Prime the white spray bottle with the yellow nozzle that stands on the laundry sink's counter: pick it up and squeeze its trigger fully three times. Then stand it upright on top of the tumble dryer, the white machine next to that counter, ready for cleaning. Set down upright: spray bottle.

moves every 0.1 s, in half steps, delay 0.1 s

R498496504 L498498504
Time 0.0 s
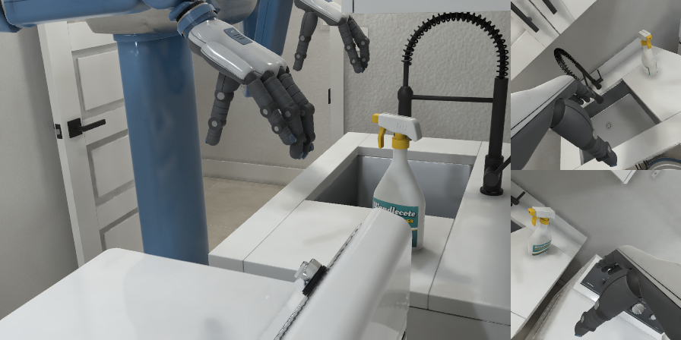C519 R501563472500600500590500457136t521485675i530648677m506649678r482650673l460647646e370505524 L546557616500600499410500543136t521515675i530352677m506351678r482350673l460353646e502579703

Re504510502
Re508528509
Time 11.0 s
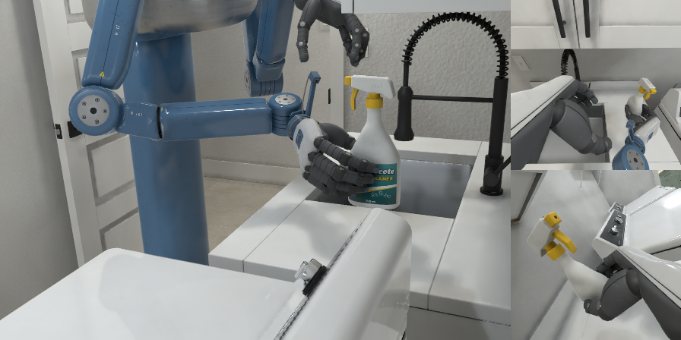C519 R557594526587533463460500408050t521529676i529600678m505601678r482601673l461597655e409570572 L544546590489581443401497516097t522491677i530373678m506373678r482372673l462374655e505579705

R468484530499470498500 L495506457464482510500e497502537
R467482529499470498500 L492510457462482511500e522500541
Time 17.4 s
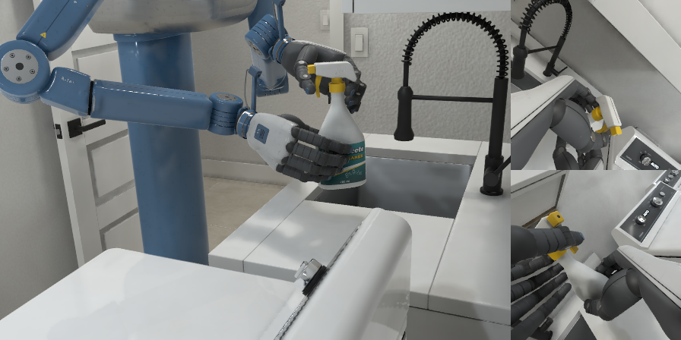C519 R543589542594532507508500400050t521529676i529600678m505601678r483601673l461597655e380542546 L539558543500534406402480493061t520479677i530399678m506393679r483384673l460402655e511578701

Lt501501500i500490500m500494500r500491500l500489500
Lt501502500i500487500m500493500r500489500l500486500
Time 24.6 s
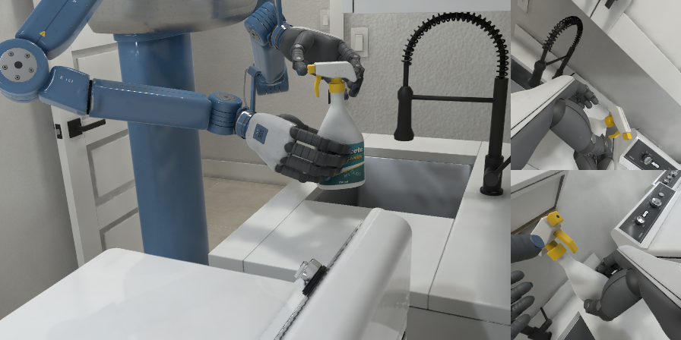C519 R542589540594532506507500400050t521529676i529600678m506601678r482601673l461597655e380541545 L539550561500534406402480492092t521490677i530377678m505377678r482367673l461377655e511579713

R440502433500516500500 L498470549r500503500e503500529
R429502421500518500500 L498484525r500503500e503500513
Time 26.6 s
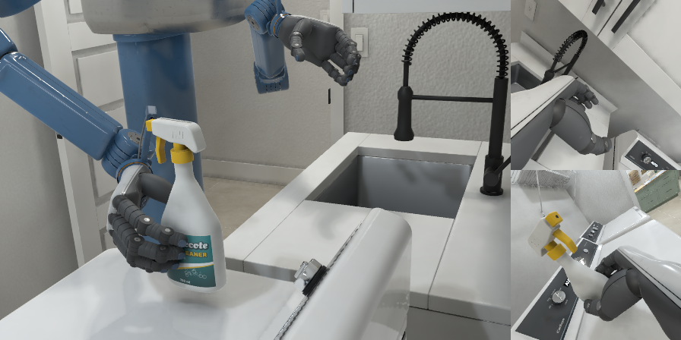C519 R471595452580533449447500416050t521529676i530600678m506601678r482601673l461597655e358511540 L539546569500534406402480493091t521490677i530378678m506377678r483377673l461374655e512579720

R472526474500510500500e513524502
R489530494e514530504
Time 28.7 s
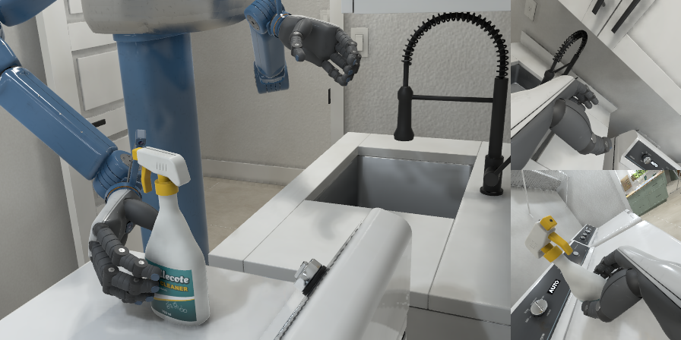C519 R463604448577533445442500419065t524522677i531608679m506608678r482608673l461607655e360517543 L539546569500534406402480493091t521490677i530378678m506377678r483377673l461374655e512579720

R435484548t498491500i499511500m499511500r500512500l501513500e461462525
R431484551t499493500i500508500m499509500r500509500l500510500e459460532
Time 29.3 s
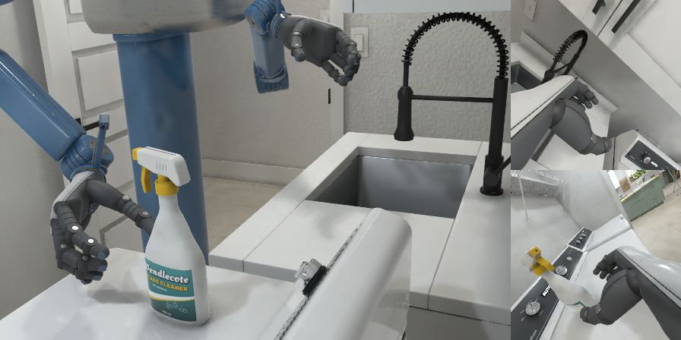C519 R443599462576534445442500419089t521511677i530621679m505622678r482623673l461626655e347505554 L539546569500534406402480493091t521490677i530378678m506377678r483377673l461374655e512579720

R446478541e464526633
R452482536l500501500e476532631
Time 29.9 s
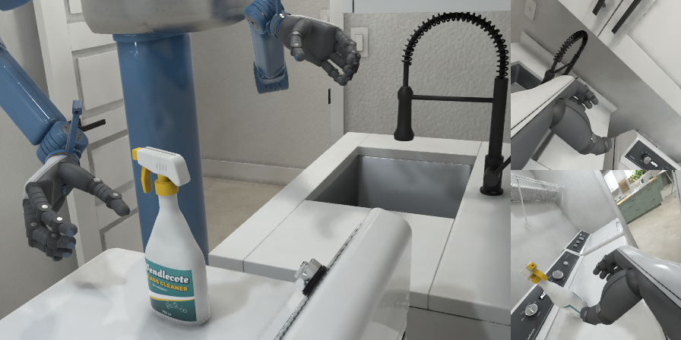C519 R430594472577534445442500419089t521511677i530621679m505622678r482623673l461625655e338509588 L539545569500534406402480493091t521490677i530378678m506377678r483377673l461374655e512579720

Rl499503499
hold
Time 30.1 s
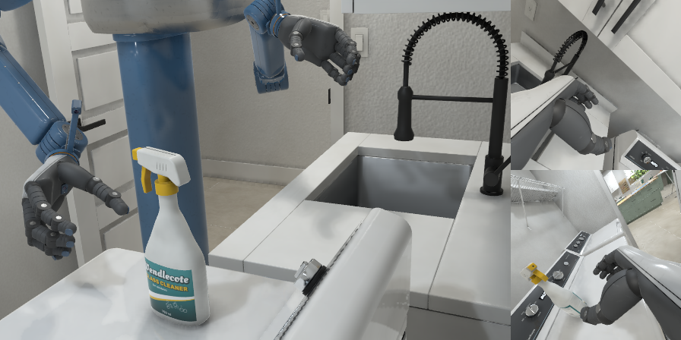C519 R430594472577533445442499419089t521511677i530621679m505622678r482623673l462623656e338509589 L539546569500534406402480493091t521490677i530378678m506377678r483377673l461374655e512579720

hold
Rl499504499
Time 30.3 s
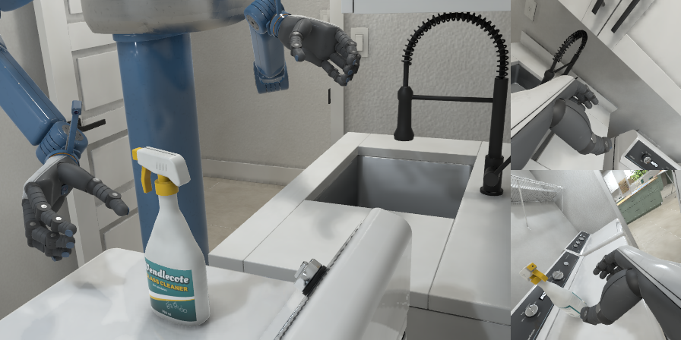C519 R430594472577533445442500419089t521511677i530621679m505622678r482623673l461625656e338509589 L539546569500534406402480493091t521490677i530378678m506377678r483377673l461374655e512579720

R502496506
hold
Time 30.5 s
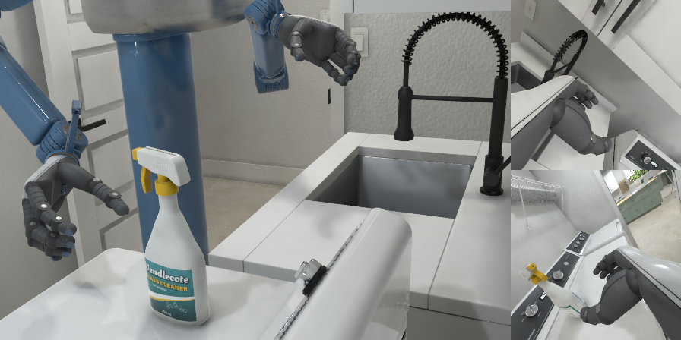C519 R430594472577533445442499419089t521511677i530621679m505622678r482623673l461626655e338509589 L539546569500534406402480493091t521490677i530378678m506377678r483377673l461374655e512579720

Rl500499500
Rl500499500
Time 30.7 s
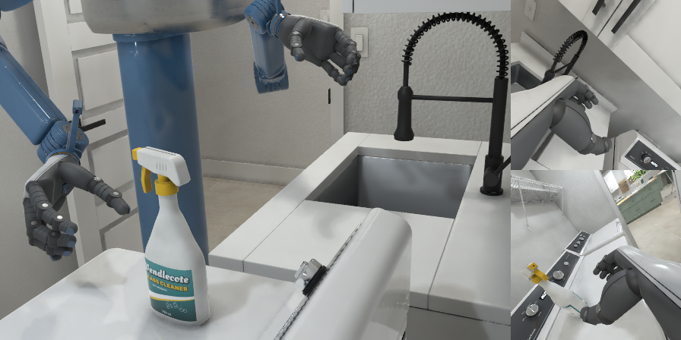C519 R430594472577533445442500419089t521511677i530621679m505622678r482623673l460628655e338509589 L539545569500534406402480493091t521490677i530378678m506377678r483377673l461374655e512579720

Rl501498500
hold
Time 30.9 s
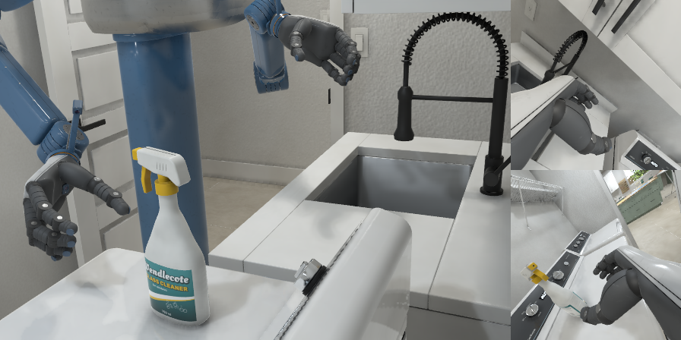C519 R430594472577533445442500419089t521511677i530621679m505622678r482623673l461627655e338509589 L539546569500534406402480493091t521490677i530378678m506377678r483377673l461374655e512579720

hold
hold
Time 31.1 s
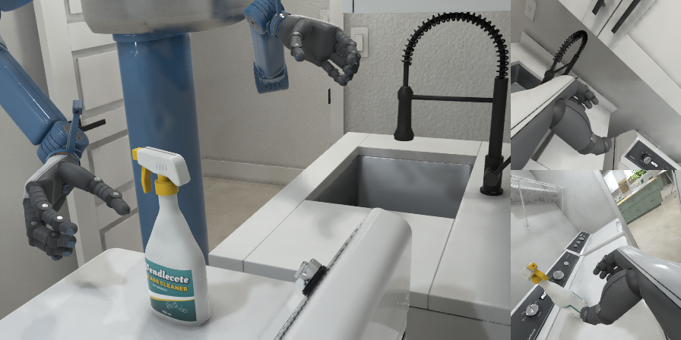C519 R430594472577533445442500419089t521511677i530621679m505622678r482623673l461626655e338509589 L539546569500534406402480493091t521490677i530378678m506377678r483377673l461374655e512579720

hold
hold
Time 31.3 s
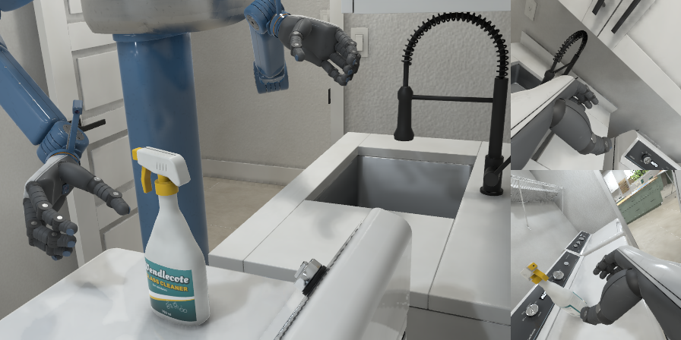C519 R430594472577533445442500419089t521511677i530621679m505622678r482623673l461626655e338509589 L539546569500534406402480493091t521490677i530378678m506377678r483377673l461374655e512579720

hold
hold
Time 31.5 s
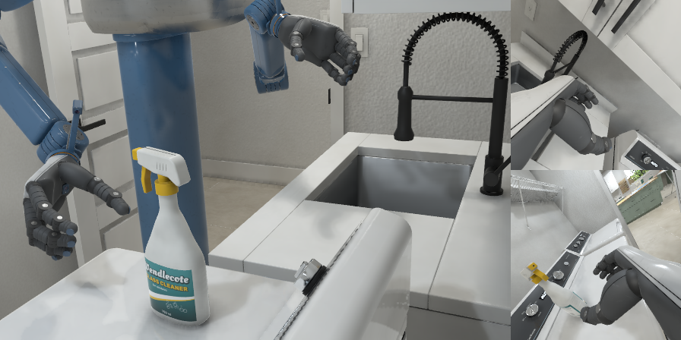C519 R430594472577533445442500419089t521511677i530621679m505622678r482623673l461626655e338509589 L539546569500534406402480493091t521490677i530378678m506377678r483377673l461374655e512579720

hold
hold
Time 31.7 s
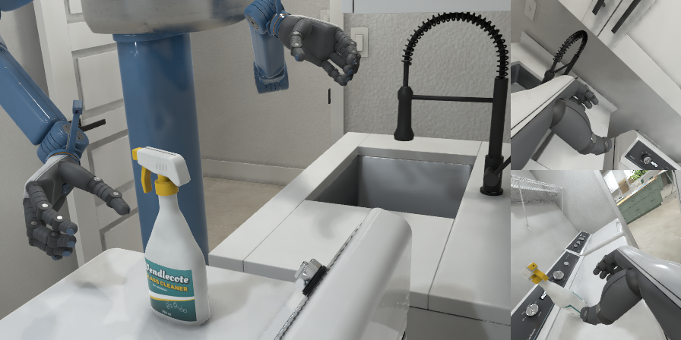C519 R430594472577533445442500419089t521511677i530621679m505622678r482623673l461626655e338509589 L539546569500534406402480493091t521490677i530378678m506377678r483377673l461374655e512579720

done
